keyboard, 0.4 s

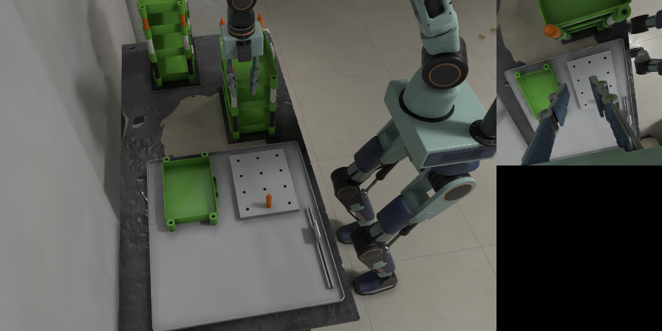R -23 817 880, 0 100 1, 99 0 16, 38. Base. Camera 1128, -1 80 60, 100 1 0

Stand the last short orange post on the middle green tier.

> d23 f58 s65
